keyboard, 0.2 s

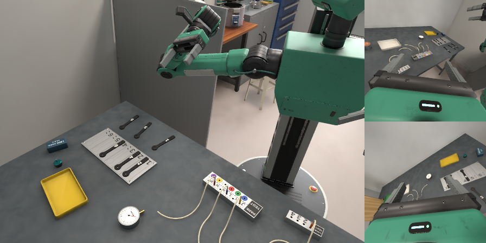R -20 365 762, -52 39 -76, -65 39 65, 110. L 464 460 525, -95 29 -8, -10 -5 99, 110. Base. Camera 721, 0 62 78, 100 0 0

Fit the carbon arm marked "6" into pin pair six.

R> w1 L> w1
